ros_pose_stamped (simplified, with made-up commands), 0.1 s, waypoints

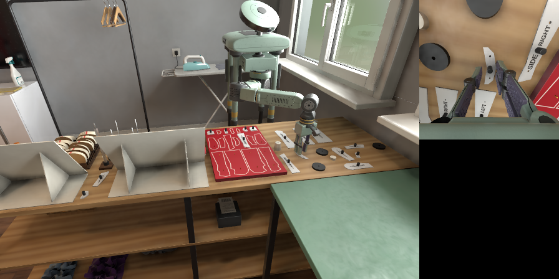R 746 87 34, 0 0 -100, 25 -97 0, 28. Base. Camera 1706 -427 666, -87 5 -49, 8 100 -4
pose: {position: {x: 0.7456, y: 0.0873, z: 0.0340}, orientation: {x: 0.992, y: 0.124, z: 0.001, w: 0.002}}
gripper: {position: 0.0282}
base: {forward: 0.0000, left: 0.0000, turn_left: 0.000}

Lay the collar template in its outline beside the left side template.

pose: {position: {x: 0.7442, y: 0.0869, z: 0.0278}, orientation: {x: 0.992, y: 0.124, z: 0.000, w: 0.003}}
gripper: {position: 0.0203}
base: {forward: 0.0002, left: 0.0003, turn_left: 0.000}
